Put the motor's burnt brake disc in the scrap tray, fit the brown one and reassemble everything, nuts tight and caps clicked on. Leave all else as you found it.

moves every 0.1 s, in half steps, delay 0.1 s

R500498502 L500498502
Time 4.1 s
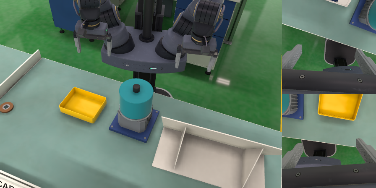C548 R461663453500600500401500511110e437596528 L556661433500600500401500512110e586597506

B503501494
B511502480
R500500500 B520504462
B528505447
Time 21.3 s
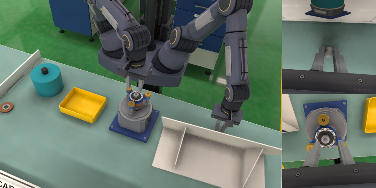C548 R504678418500600501406499535036e461609483 L594726408500600500406500535017e585607459

R498534502 L498506502
R498526502
R498518502
R498510502
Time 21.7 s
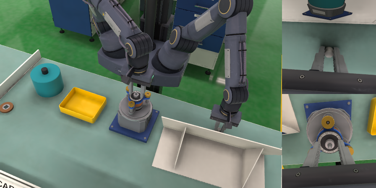C548 R504684418500600500406500535036e461610481 L594727408500600500406500535017e586607458

R498504502
R498500502
hold
R498498502500500500464 L500500502500500500519
hold
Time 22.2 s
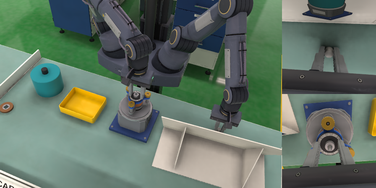C548 R504685417500600500406500535036e461610481 L594727408500600500406500535017e586607458

hold
L498498502
hold
hold
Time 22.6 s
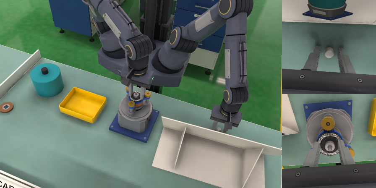C548 R504685417500600500406500535036e461610481 L594727408500600500406500535036e586607458

hold
hold
hold
hold
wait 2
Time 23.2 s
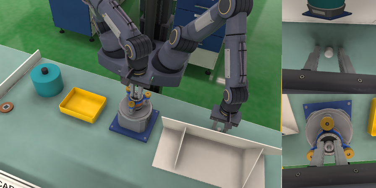C548 R504685418500600500406499535018e461610481 L594727408500600500406500535036e586607458

hold
hold
L498498502
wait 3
R502488504 L498488502
R502476504 L498478502
R502458502 L498466502
R496450500 L496458502500508500500
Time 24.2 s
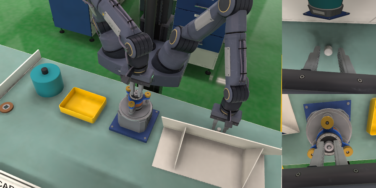C548 R504681418499600500406499535018e461610482 L594723408500600500406500535036e585606460

R471458492 L478442505500548500500
R441478482 L456428509500590500500
R416502472 L431420513500614500500
R410522470 L417426514500618500500
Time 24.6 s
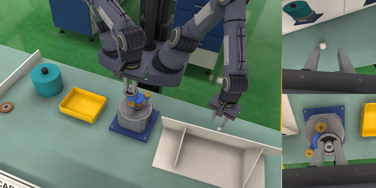C548 R494676414500600500406500535018e457609483 L586710410500600500437500578036e585601470

R406536468 L405432514500620500500
R410540470 L405440514500616500500
R412546470 L399442517500618500500
R416550470 L399444517502618500500
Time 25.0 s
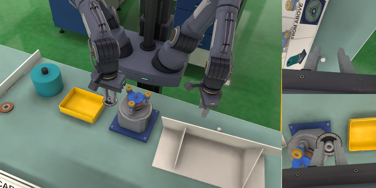C548 R475684407500600501406500535018e449613480 L566696412501600499518501598036e584598478

R416554470e460532477 L397446517502618500500
R418556471 L397450517500616502500
R422562475 L397452517500616502500
R426566477 L395454517500618500500
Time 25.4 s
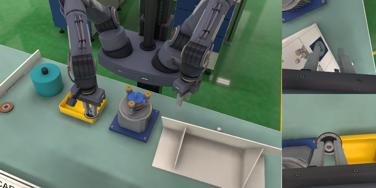C548 R458697400500600501406500535018e442620475 L544686415500600500587500550036e582597477

R432572478 L395458515500618500500
R438578478 L393460517500618502500
R457580485 L399470517502616502500
R471580492 L409484516502610500500
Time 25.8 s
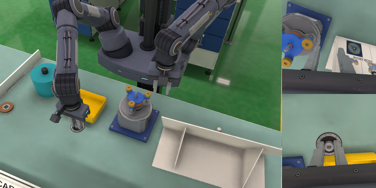C548 R445713396500600501406500535018e437629469 L522678418500600500595500468036e578599470

R486570497 L445512510500572500500
R496554500 L480536503
R502536502 L500542502
R500520502 L502534502
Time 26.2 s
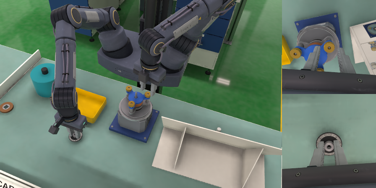C548 R444725395500600500406500535018e436635466 L515683419501600500580499440036e575601464

R500508502 L502524502
R500500502500500500518 L500512502500500500464
L500504502
hold
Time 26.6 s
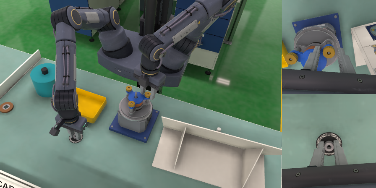C548 R443726395500600500406500535018e436635466 L515686419500600500580500440036e574601463

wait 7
L502498502
hold
hold
L502498502500454500500
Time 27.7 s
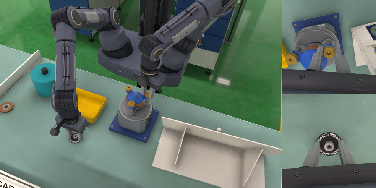C548 R443726395500600501406500535036e436635466 L515687419500600500580500440024e575601463

L502498502500408500500
L502498502500386500500
L502498502498382500500
L502498502498384500500
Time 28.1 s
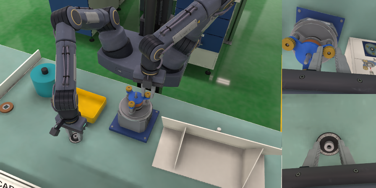C548 R443726395500600501406500535036e436635466 L515687419500600500600500498024e573600465

L502498502500382500500
L500498502500384500500
L500498502500382500500
L500498502500384500500
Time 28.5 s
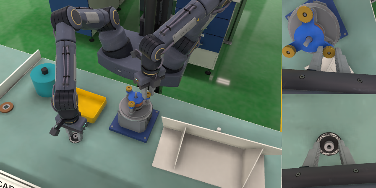C548 R443726395500600501406500535036e436635466 L515687419500600500568500573024e571599466

L500498502500384500500
L500498500500386500500
L500498500500384500500
L500498500500384498500
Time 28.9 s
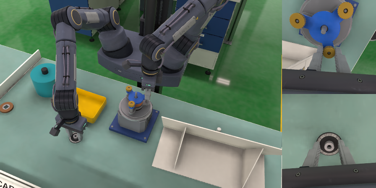C548 R443726395500600500406500535036e436635466 L515686420500600500491500600024e569598468

L500500500500384500500
L500500500500382500500
L500500500500386500500
L500500500500382500500
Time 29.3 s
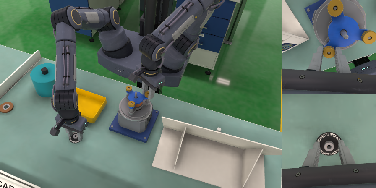C548 R443726395500600500406500535036e436635466 L515686420500600500420500561024e567597470

L500500500500382500500
L502500498500384500500
L502500498500384500500
L502500498500384500500
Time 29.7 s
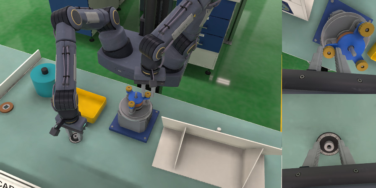C548 R443726395500600500406500535036e436635466 L515686420500600500402500481024e565596471

L502500498500384498500
L502500500500384498500
L502500500500384498500
L502500500500384498500
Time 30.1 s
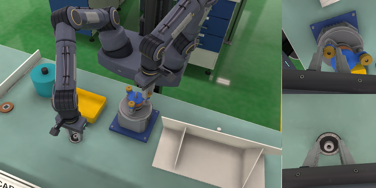C548 R443726395500600501406500535036e436635466 L515686420500600500449500414024e563595473

L502500500500384498500
L502500500500386498500
L502500500500388498500
L502500500500412498500
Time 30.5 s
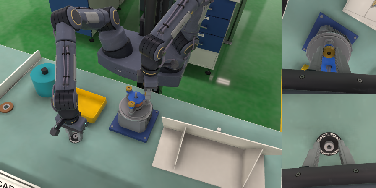C548 R443726395500600501406500535036e436635466 L515686420500600500529500404024e560594475

L502500500500440498500
L502500500500458500500
L502500502500460500500e482498507
L502502502500460500500e454496525
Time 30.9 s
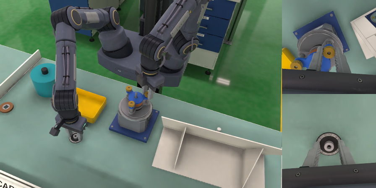C548 R443726395500600501406500535036e436635466 L515686420500600500567500425024e557594476

L502500502500466500510e438496534
L502498500500482500507e454498525
L502498500500512500500e475500512
L502498500498560498500
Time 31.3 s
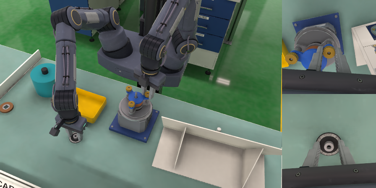C548 R443726395500600501406500535036e436635466 L515686420500600500579500439024e549593482

L502498500498598500500
L502498502500614500500
L500498504500614500500
L500498504500616500500
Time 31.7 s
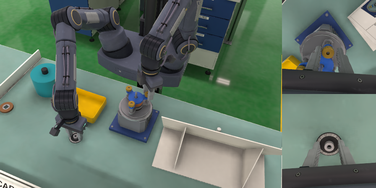C548 R444726395500600500406500535036e436635466 L515686419500600500523500403031e554594479

L500500504500616500500
L500500502500614500500
L500498502500616500500
L500498502500614500500
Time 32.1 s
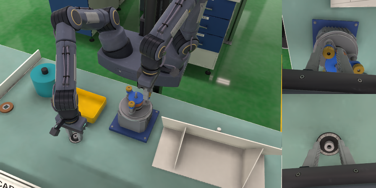C548 R443726395500600500406500535036e436635466 L515686419500600500443500418031e558594476

L500498502500614500500
L500498502500616500500
L500498502500616500500
L500500502500616500500
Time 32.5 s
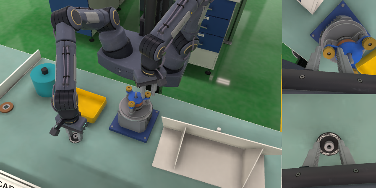C548 R443726395500600500406500535036e436635466 L515686419500600500401500488031e562595474

L500500502500614500500
L500500502500616500500
L502498502500614500500
L500498502500614500500
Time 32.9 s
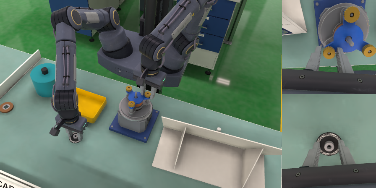C548 R443726395500600500406500535036e436635466 L515686419500600500424500565031e564596472

L500498502500616500500
L500498502500616500500
L500498502500614500500
L500500502500614500500e504502496
